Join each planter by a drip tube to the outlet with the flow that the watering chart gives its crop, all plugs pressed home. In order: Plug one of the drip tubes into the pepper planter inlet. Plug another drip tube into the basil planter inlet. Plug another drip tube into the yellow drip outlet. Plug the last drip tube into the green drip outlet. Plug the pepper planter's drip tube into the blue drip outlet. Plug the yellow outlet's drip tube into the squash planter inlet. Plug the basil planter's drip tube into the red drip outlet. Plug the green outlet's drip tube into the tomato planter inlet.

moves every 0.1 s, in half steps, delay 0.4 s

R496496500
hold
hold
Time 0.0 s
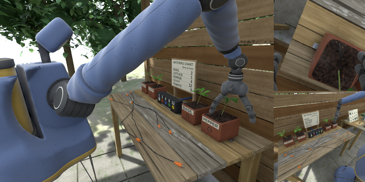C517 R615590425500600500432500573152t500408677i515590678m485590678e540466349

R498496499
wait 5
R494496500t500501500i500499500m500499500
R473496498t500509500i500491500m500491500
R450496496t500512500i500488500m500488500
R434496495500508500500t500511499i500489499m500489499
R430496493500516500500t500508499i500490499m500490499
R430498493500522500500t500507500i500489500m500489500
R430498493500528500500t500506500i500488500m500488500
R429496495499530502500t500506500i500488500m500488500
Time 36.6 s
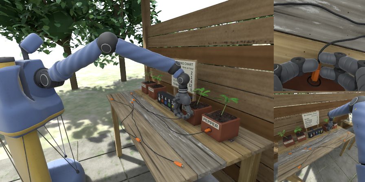C517 R568619476500600500448500586000t500487658i515508659m485512661e458492478

hold
hold
R503496503t500501499i500500499m500497498
R498496499t500495500i500506500m500503499
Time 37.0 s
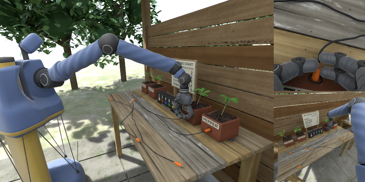C517 R570619477500600500448500586000t500488658i515509659m485512661e459493478

R498496499t500489502i500512501m500509499
Rt500488503i500513501m500511500
R496494500t500490502
R492492499t500496499
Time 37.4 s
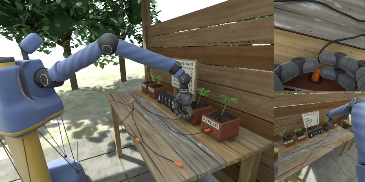C517 R570619477500600501448500586002t500487657i515510659m485513660e459493478

R489480496t500499499
R485466494
R473450492
R456444486500502500500e475460487
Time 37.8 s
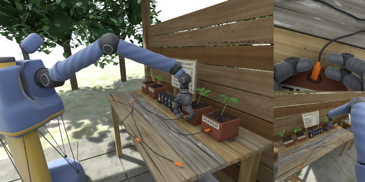C517 R570619477500600500448500585026t500475659i515522660m485523660e458492478

R438452471500510500500e463448480
R429466457500518500500e459456468
R434482435499528502500
R451490420499534502500
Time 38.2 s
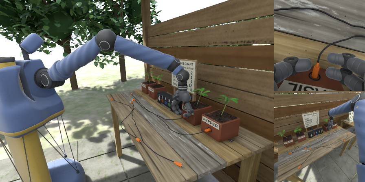C517 R565611475501600500448500586026t500475659i515523660m485523660e453484475

R465498410501538503500
R473498407500536500500
R475496406499536502500
R475494406499538502500
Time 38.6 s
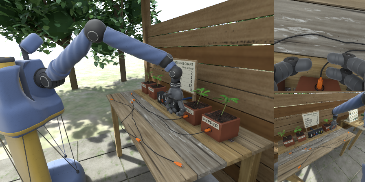C517 R552606462501600500465500594026t500475659i515523660m485523660e443476465

R476496408500538500500
R477498406498538499500
R478498404497538501500
R478498404497538501500
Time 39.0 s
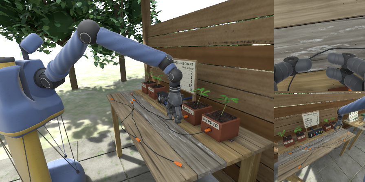C517 R547606443500600501491499600026t500475659i515523660m485523660e438478455

R477498406499536502500
R477498406500536500500
R477502406498538499500
R478508409498538499500
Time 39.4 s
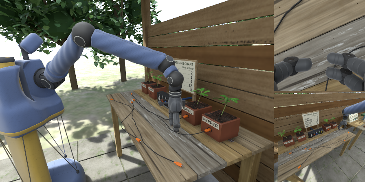C517 R543606423500600500519500598026t500475659i515523660m485523660e434482447

R480518416497536501500
R481524418497536501500
R483526436497532501500
R487520455500524500500
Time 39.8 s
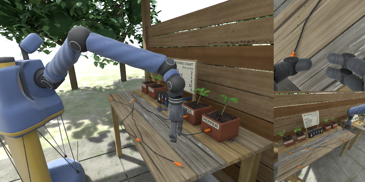C517 R539607406500600501541499591026t500475659i515523660m485523660e432486441

R493508478500512500500
R496500494
hold
R499496504498500499500
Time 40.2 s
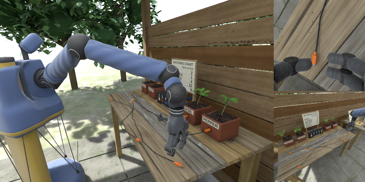C517 R536613390500600501562500578026t500475659i515523660m485523660e432494436

hold
hold
hold
hold
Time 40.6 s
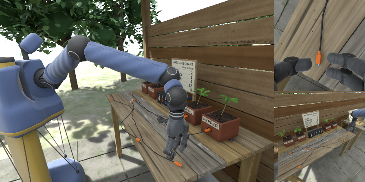C517 R535614388500600501565500576026t500475659i515523660m485523660e432496435

R499498504
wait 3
R494516504
R493534508
R493546508500502500500
R493546506
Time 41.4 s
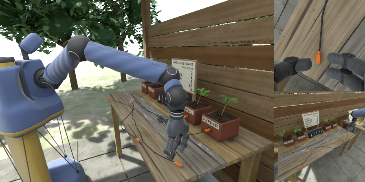C517 R535614388500600500565500576026t500475659i515523660m485523660e432496435

R495542507
R496534505
R497522501
R497512501
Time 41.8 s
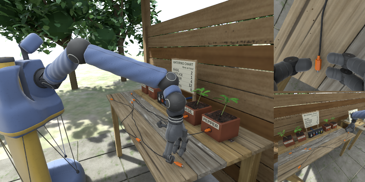C517 R534623389500600500566500576026t500475659i515523660m485523660e432501432

R497504501
hold
hold
Rt500505500i500496500m500496500
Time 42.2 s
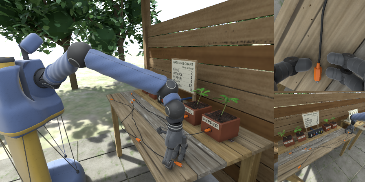C517 R534628389500600501565500576026t500475659i515523660m485523660e432503431

R499498502i500495500m500495500
Rt500505500i500495500
Rt500503500i500495500m500495500
Rt500502500i500495500m500495500
Rt500503500i500495500m500495500
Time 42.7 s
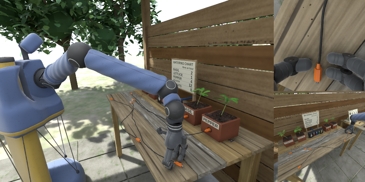C517 R534629389500600500565500576022t500477658i515521660m485522660e433504431

Rt500503500i500495500m500495500
Rt500504500i500495500m500495500
Rt500504500i500495500m500495500
Rt500499500i500495500m500501500
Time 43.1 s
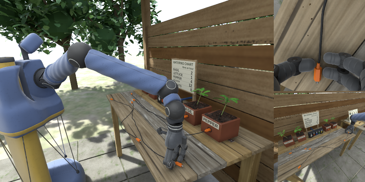C517 R534629389500600500565500576012t500481658i515515660m485516660e433504431

Rt500503499i500498499m500497499
Rt500503498i500498498
hold
hold
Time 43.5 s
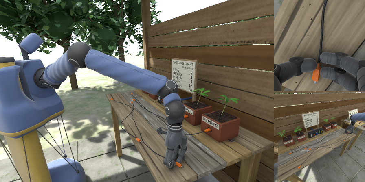C517 R534629389500600500565500576004t500485659i515510660m485512660e433504431

hold
hold
R497492501
R497486501
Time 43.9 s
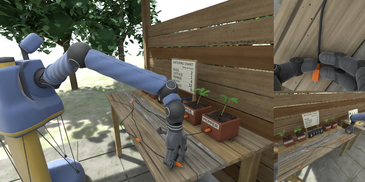C517 R534629389500600500565500576003t500485658i515508659m485512660e433504431

R497480501
R497474503
R497466503
R497464501
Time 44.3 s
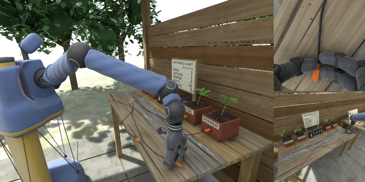C517 R534628389500600500565500576003t500485658i515508659m485512660e432503431

R499476502
hold
hold
hold
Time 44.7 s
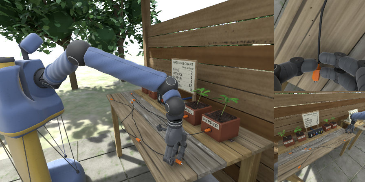C517 R534623389500600500566500576003t500485658i515508659m485512660e431500432

R507476511500494500500
R515454523500488500500
R529436538498482499500
R540432553500476500500
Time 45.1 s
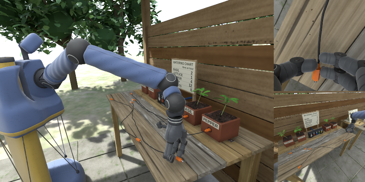C517 R534621389500600500566500576003t500485658i515508659m485512660e432500432

R554442567500474500500
R563464579500474500500
R560482592500474500500
R548492601500476500500
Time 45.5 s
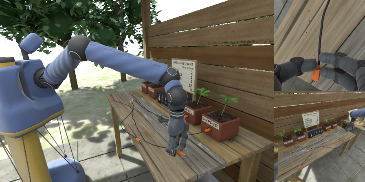C517 R538614393500600500559500580003t500485658i515508659m485512660e433495437

R531496607501476498500e532496546
R519496611501474498500
R508494612503474499500
R501496613503474499500
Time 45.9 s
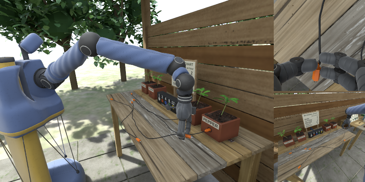C517 R552605412499600499541501591003t500485658i515508659m485512660e444492452

R493496612503474499500
R484496613502474501500
R476496612502476501500
R470496610501476498500
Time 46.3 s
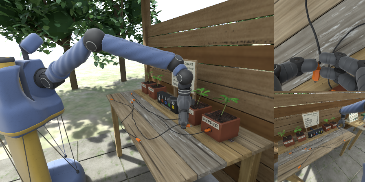C517 R556605432500600499526501597003t500485658i515508659m485512660e445487457

R464494608503474499500
R460496607502474501500
R460496607502474501500
R463498606502476501500
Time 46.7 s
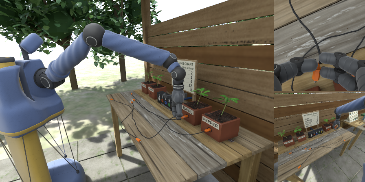C517 R553605459500600499506501600003t500485658i515508659m485512660e442478461

R463496606502476501500e509488527
R464498608502474501500e512490532
R475508608502474501500
R490526601502474501500
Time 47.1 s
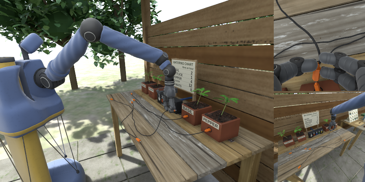C517 R545605482500600499487501599003t500485658i515508659m485512660e440473464

R513542575502480501500
R528548551502484501500
R530542528
R523528513501496498500
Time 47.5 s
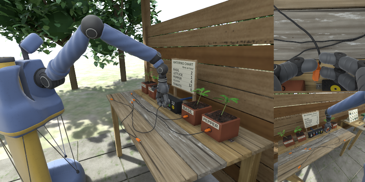C517 R540607504500600499469501595003t500485658i515508659m485512660e443472471

R511512506
hold
hold
hold
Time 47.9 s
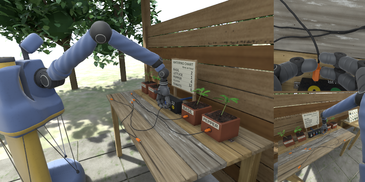C517 R545617514499600499460500592003t500485658i515508659m485512660e451479477

hold
hold
R497496497
hold
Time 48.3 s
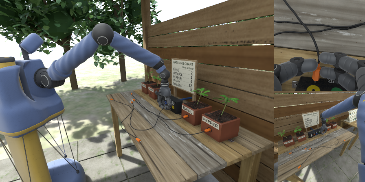C517 R546618515500600500459500591003t500485658i515508659m485512660e451480477

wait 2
R509498503501500498500
R521502508
R523502508503500499500
R519500507
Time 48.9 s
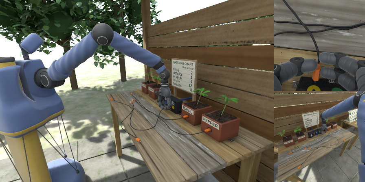C517 R546618514500600500459500591003t500485658i515508659m485512660e451480477

R513496505501500498500
R509494503
R509494503
R509496503
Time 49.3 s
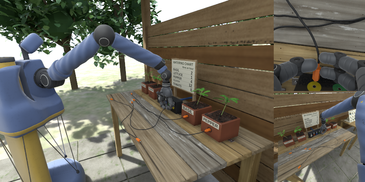C517 R551619516501600501459500591003t500485658i515508659m485512660e454482479

R511496504m500496498
R513496505
R514496507i500499500
R514496507
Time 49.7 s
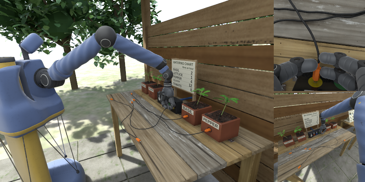C517 R553619517501600501459500591003t500485658i515508659m485512661e455483480

R511496506t500503499
hold
hold
R504496501t500501499i500500499m500498499
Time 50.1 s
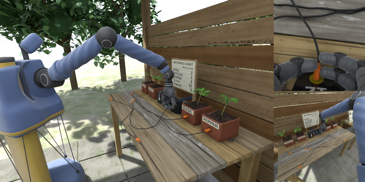C517 R555619517501600500460500591002t500485658i515508659m485512660e456485482

R499496497t500497500i500506500m500503499
R497496497t500491501i500513501m500509500
Rt500490501i500514501m500511500
Rt500491501
